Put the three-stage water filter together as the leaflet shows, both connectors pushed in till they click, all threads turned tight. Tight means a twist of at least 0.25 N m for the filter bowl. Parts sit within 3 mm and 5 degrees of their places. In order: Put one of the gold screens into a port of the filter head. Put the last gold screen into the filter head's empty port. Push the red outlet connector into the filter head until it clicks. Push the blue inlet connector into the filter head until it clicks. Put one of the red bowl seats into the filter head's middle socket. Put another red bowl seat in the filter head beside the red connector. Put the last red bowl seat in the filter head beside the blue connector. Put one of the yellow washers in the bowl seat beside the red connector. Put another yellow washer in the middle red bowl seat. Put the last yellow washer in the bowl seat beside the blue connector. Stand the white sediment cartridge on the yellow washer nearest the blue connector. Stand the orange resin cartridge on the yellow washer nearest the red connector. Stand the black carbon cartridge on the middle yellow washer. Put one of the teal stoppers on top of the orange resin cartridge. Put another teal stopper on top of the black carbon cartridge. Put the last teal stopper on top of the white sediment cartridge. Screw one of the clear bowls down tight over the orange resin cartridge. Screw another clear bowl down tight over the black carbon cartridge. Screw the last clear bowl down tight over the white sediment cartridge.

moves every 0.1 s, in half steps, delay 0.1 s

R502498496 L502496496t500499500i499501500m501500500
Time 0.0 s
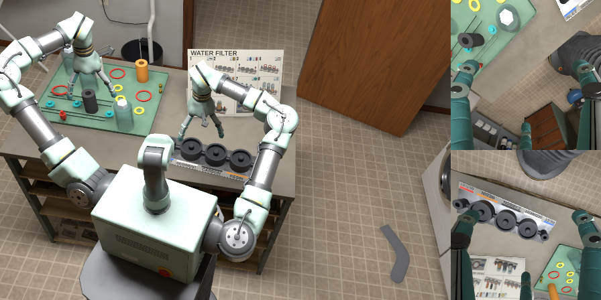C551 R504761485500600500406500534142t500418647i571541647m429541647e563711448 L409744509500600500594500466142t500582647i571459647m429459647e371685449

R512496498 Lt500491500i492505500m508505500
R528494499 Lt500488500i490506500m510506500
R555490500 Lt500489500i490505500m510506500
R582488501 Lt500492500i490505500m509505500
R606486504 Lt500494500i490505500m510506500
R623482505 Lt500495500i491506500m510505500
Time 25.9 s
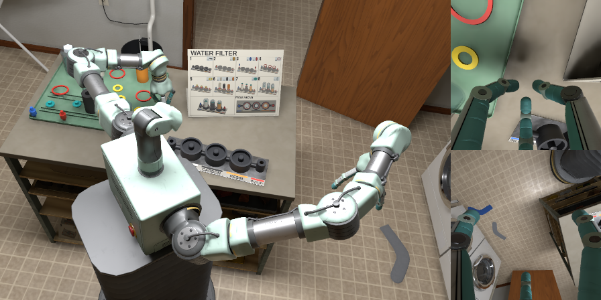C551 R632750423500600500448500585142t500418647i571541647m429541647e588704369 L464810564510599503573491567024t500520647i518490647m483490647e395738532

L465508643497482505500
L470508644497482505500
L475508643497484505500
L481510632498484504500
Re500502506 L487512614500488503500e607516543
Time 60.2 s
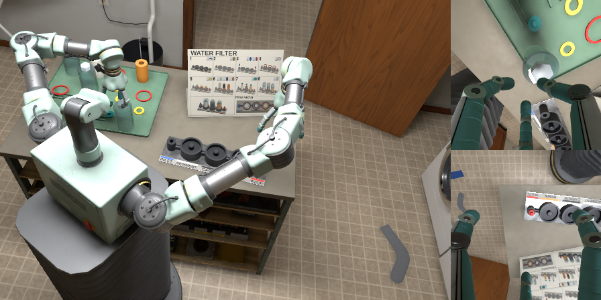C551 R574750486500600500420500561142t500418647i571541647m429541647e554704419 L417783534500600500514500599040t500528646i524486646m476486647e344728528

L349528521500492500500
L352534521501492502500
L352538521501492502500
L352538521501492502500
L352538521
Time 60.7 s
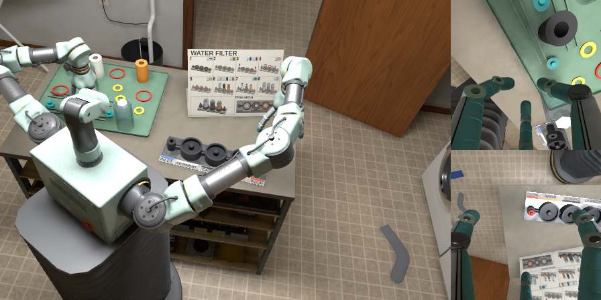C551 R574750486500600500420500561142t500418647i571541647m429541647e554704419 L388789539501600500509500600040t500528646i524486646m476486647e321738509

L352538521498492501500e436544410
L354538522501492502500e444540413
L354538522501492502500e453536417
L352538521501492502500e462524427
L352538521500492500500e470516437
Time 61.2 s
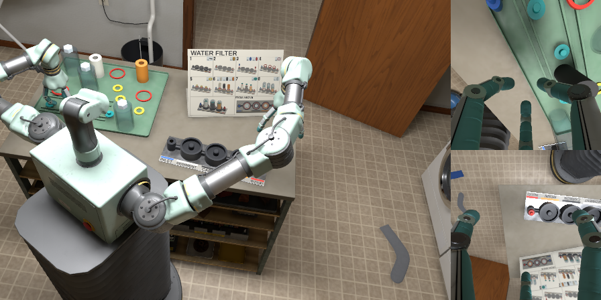C551 R574750486500600500420500561142t500418647i571541647m429541647e554704419 L361796543501600500504500600040t500528646i524486646m476486647e310745494

L354538520501492502500e475514443
L367536519501494502500e483510459
L385536516501494502500e489506472
L417538510e495510485
L447534506
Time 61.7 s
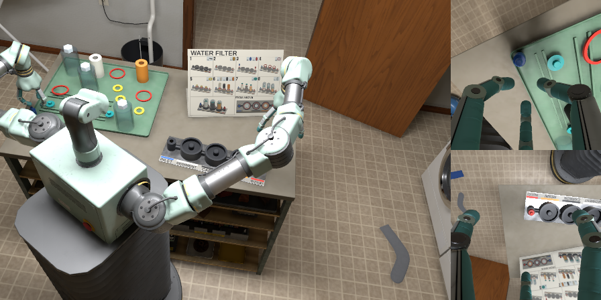C551 R574750486500600500420500561142t500418647i571541647m429541647e554704419 L334805548501600500499500600040t500528646i524486646m476486647e305748483

L473524502
hold
hold
hold
hold
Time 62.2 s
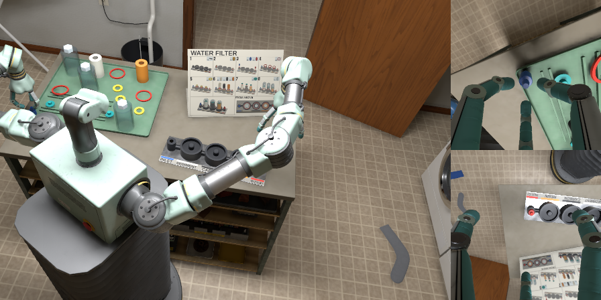C551 R574750486500600500420500561142t500418647i571541647m429541647e554704419 L327810549500600500498500600040t500528646i524486646m476486647e305749481

hold
hold
L502496496
hold
hold
L502496496
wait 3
L502516499
L502538499
L502554499
L503556497
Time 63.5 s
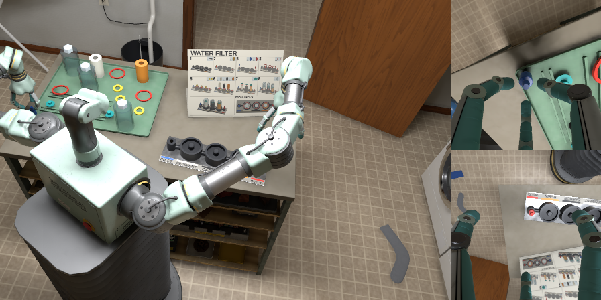C551 R574750486500600500420500561142t500418647i571541647m429541647e554704419 L327812549500600500498500600040t500528646i524486646m476486647e305750482

L500540497
L500522497
hold
hold
hold
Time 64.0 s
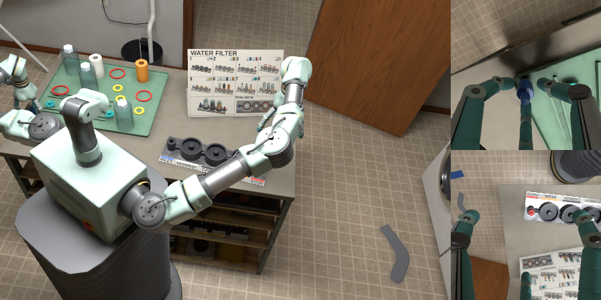C551 R574750486500600500420500561142t500418647i571541647m429541647e554704419 L327820549500600500498500600040t500528646i524486646m476486647e305751482

hold
Lt500496500i496502500m504502500
hold
Lt500496500i496502500m505503500
Lt500496500i496502500m504503500
Lt500496500i496502500m504503500
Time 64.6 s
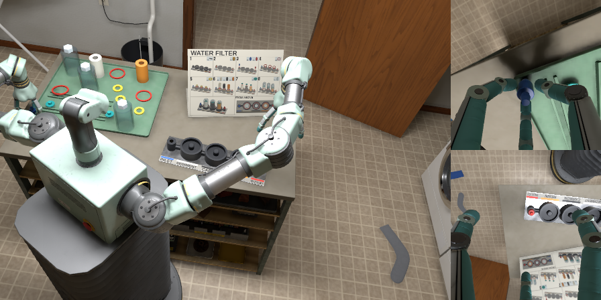C551 R574750486500600500420500561142t500418647i571541647m429541647e554704419 L327820549500600500498500600029t500523646i520488646m481489647e305752482

Lt500496500i496503500m505503500
Lt500496500i496503500m505502500
Lt500498500i500501500m501500500
Lt500490495i486508492m514508492
Lt500479488i473515481m527516480
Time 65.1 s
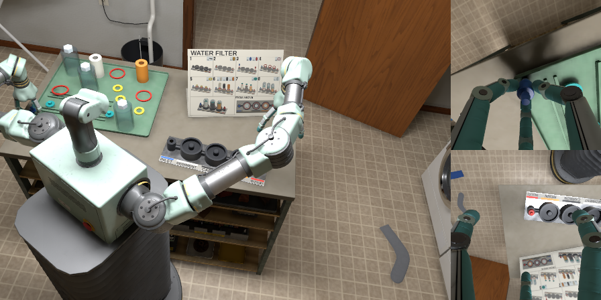C551 R574750486500600500420500561142t500418647i571541647m429541647e554704419 L327820549500600500498500600023t500519647i518490647m484491647e305751482

Lt500472482i464520471m535520470
Li466519473m534519472
L502494496
L500492497t500474484i466520473
L503482497
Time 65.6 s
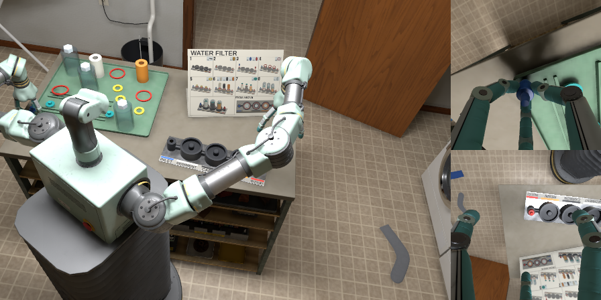C551 R574750486500600500420500561142t500418647i571541647m429541647e554704419 L327820549500600500498500600019t500517645i516490646m485492646e305751482

L506466498e501496504
L525450492500502500500e500492503
L551440486500506500500e502490509
L583438477500510500500e506486519
L610440472500514500500e512486532
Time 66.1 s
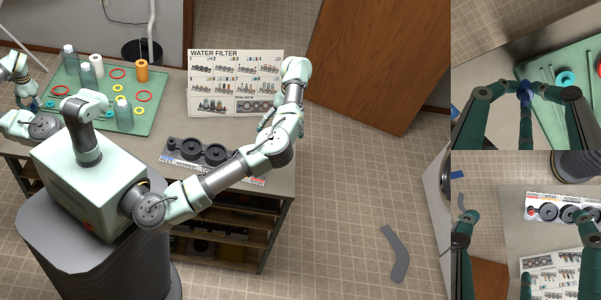C551 R574750486500600500420500561142t500418647i571541647m429541647e554704419 L334811547500600500501500600019t500517645i516490646m486492646e305750482

L627444468500516500500e518482545
L635446467500516500500e523484554
L638446464500516500500e530480566
L638446464500516500500
L639446463500518500500
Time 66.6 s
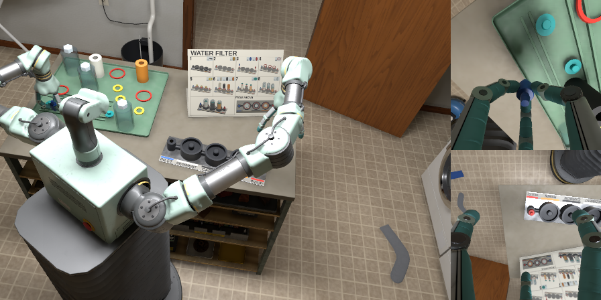C551 R574750486500600500420500561142t500418647i571541647m429541647e554704419 L357802542500600501510499599019t500517645i516490646m486492646e308748489

L639446463499518498500
L640446464499518498500
L638446464499516498500
L638446464500516500500
L638448464500516500500
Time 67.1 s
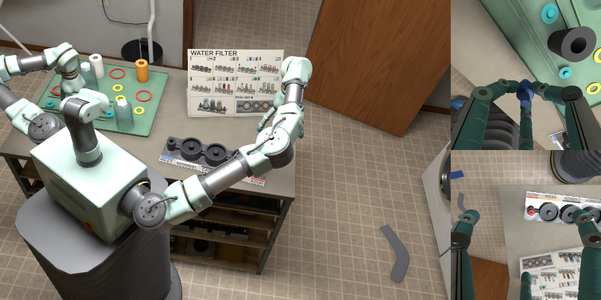C551 R574750486500600500420500561142t500418647i571541647m429541647e554704419 L387791535500600500523500597019t500517645i516490646m486492646e322738511

L639450463499518498500e614434597
L642452463499518498500e623434592
L642460463499518498500e632436584
L645474463500516500500e646444578
L645490463500516500500
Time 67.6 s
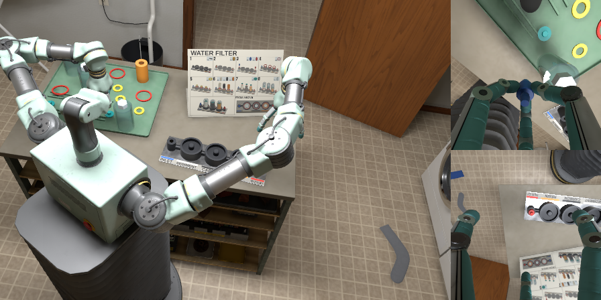C551 R574750486500600500420500561142t500418647i571541647m429541647e554704419 L415783529500600500534500594019t500517645i516490646m486492646e345725529

L646504462499518498500
L643518462499518498500
L640534464499518498500
L638546464500516497500
L636554465500516497500
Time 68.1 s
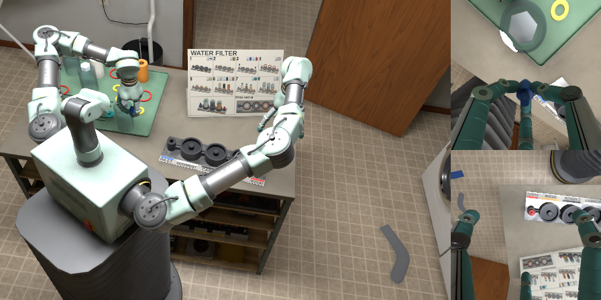C551 R574750486500600500420500561142t500418647i571541647m429541647e554704419 L441786523499600500544501590019t500517645i516490646m486492646e370722538

L635556464500516497500
L633558465502516499500
L625558467502516499500
L610558472502514499500
L583556477500510497500
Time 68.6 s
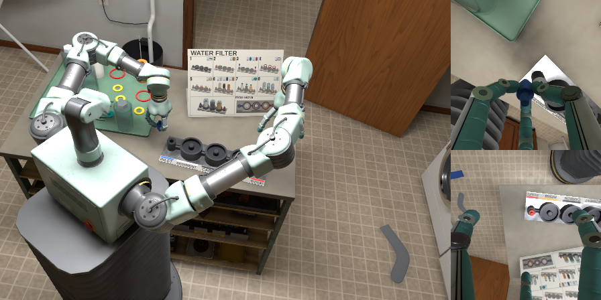C551 R574750486500600500420500561142t500418647i571541647m429541647e554704419 L470799517499600500555500584019t500517645i516490646m486492646e404729540

L552550484499506498500
L526538491i465519472
hold
L502510499502502499500
hold
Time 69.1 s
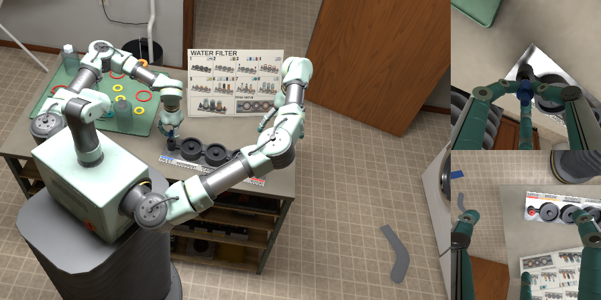C551 R574750486500600500420500560142t500418647i571541647m429541647e554704419 L477806515500600500557500582019t500517645i516490645m485492646e412734539

hold
hold
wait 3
L494496500
hold
hold
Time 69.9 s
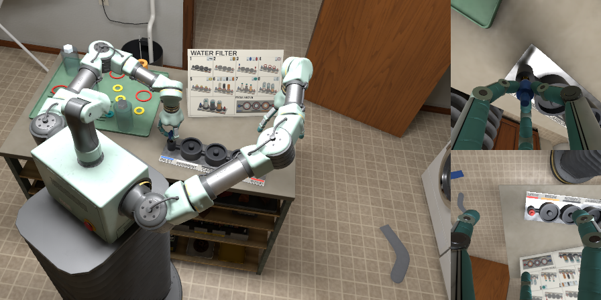C551 R574750486500600500420500561142t500418647i571541647m429541647e554704419 L477807515500600500557500582019t500517645i516490645m485492646e412734539

L497498500
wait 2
L499502498496500498500
L499506498492500499500
L499508498
L499510498
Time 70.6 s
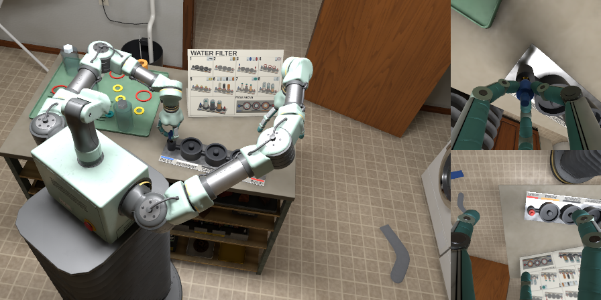C551 R574750486500600500420500561142t500418647i571541647m429541647e554704419 L477807515500600498557502582019t500517645i516490645m485492646e411736539

L499512498
L499514498t500475485m535518472
L499518498
L499520498
L497522497
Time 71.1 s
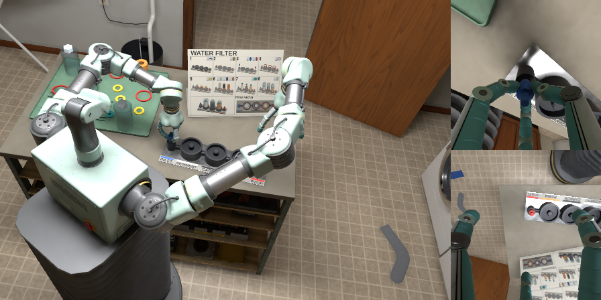C551 R574750486500600500420500561142t500418647i571541647m429541647e554704419 L477810515500600497557503582019t500517645i516490645m486491646e411737539

L497524497
L497522497
L496524498
hold
hold
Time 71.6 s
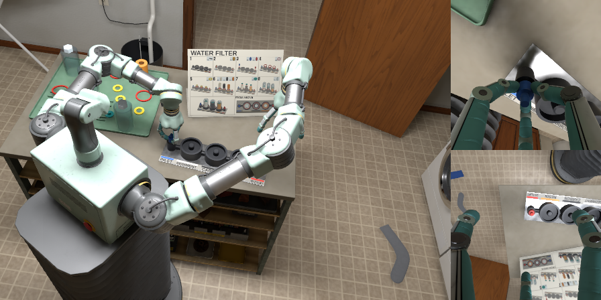C551 R574750485500600500420500561142t500418647i571541647m429541647e554704419 L477813515500600497557502582018t500517645i516490645m486491645e411740539

L497506500
L497500500
L497494500
L497490500
hold
hold
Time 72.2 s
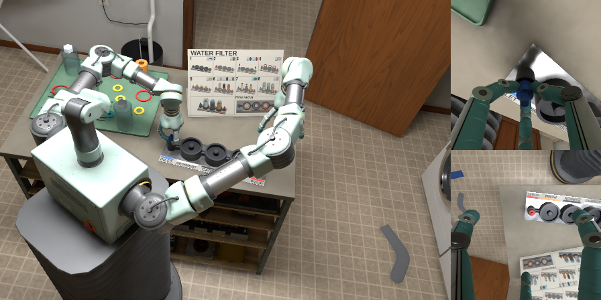C551 R574750486500600500420500561142t500418647i571541647m429541647e554704419 L477813515500600497557503582019t500516645i516490645m485491646e411739539

hold
Lt500487494i480511489m520510489
Lt500499500i499500500m501500500
Lt500501500i501499500m499499500
Lt500502499i502499499m498499499
L497494497t500503499i502499499m498499499
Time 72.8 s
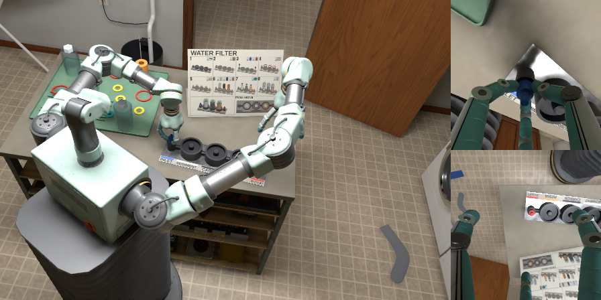C551 R574750486500600500420500560142t500418647i571541647m429541647e554704418 L477812515500600497557503582023t500518646i517489647m483490647e411739539

L497496497t500509500i507497499m492496499
Lt500517501i514493500m484491500
Lt500524502i520489501m479488501
Lt500521501i519490501m481489501
Lm488493500
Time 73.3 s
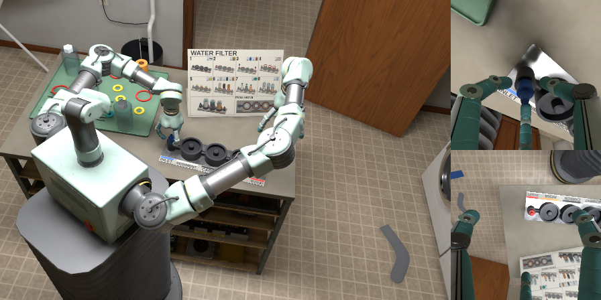C551 R574750486500600500420500561142t500418647i571541647m429541647e554704419 L477812515500600497557503582056t500536646i531482646m469482646e411739539

Lt500506500
hold
Li501499500
hold
L497488500
L497470500
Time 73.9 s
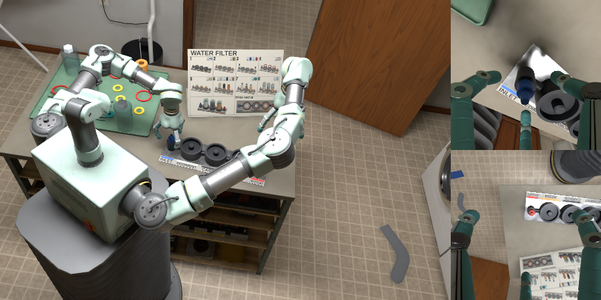C551 R574750486500600500420500561142t500418647i571541647m429541647e554704419 L477812515500600497557503582083t500550647i543475647m457475647e411739539

L491444502
L481420508
L459410522
L427412538497500500500
L404420553
